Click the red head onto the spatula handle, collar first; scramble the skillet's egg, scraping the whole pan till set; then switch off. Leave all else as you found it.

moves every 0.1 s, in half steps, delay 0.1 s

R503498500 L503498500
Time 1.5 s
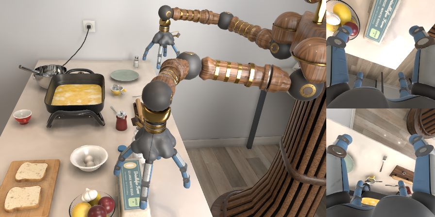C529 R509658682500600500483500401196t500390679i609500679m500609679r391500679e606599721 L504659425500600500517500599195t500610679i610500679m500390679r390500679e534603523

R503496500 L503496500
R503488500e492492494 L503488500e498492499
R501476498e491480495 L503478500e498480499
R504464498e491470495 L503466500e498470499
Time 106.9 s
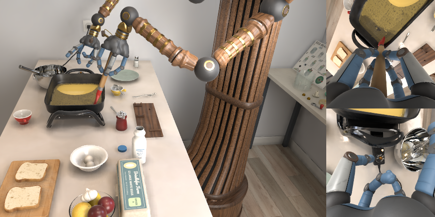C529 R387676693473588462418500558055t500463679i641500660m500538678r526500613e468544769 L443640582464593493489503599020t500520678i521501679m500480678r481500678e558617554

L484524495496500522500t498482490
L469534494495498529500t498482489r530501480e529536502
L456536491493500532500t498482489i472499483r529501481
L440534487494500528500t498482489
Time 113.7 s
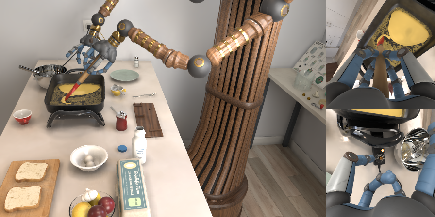C529 R387676693473588462418500558055t500463679i641500660m500538678r526500613e468544769 L414651608437577489489505599020t500520678i520501679m500481678r481500678e552621570

L446504511498500509500t498482489
L469500534t498482489r529500481
L496494545t498482489i472500483
L524490544501500498500t498482490i473500484r528500482
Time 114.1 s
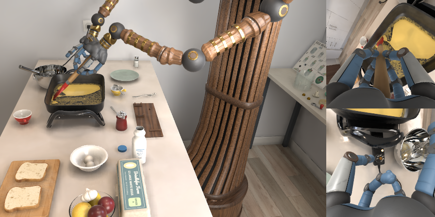C529 R387676693473588462418500558055t500463679i641500660m500538678r526500613e468543769 L403653611433574489489505599020t500521678i520501679m500481678r481500678e546616576

L556488533502500494500t498487493i480500489m500518490r521500488e509512495
L580484521503502490500t498486492i478500487m500520488r523500486e517516481
L595480515504500485500t498484490i475499485m500523486r527500482e520516480
L596474516504500478500t498482489i472499483m500526484r530500480
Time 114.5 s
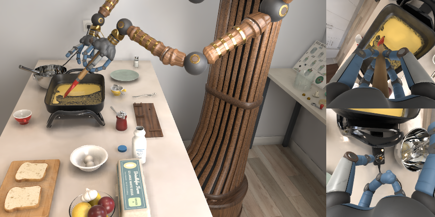C529 R387676693473588462418500558055t500463679i641500660m500538678r526500613e468543769 L417650618437577490489504599021t500521678i521501679m500481678r481500678e549620575

L583466516505500471500t498482489
L566462513505500464500t498482490r529500482
L547464511506500459500t498482490i472500483
L527468511506500462500t498482490
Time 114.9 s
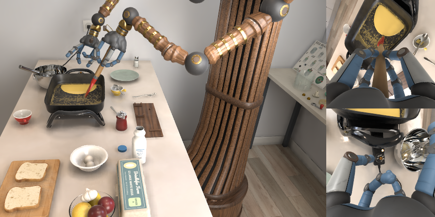C529 R388676693473588462418500558055t500463679i641500660m500538678r526500613e468544769 L434644621456589493490502599020t500521678i521501679m500481678r481500678e549619574

L507476523507500468500t498482489r530500480
L496482538504500478500t498482489
L497486546500500497500t498482489e477474530
L500498540497500518500t498482489i473500483r529500481e501508508
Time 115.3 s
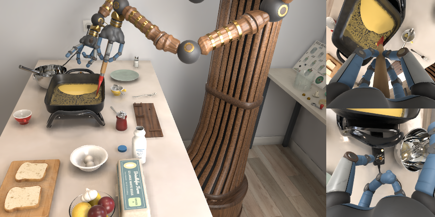C529 R387676693473588462418500558055t500463679i641500660m500538678r526500613e468544769 L435640628474596497490501600020t500521678i521501679m501481678r481500678e540608580

L491514518494500531500t498487493i480500489m499518490r521500488
L478530499493500535500t498486492i478500487m499520488r523500485
L459538488494500538500t498484491i475500485m499523486r527500482
L438540485495500536500t498482489i472500483m499526484r530500480
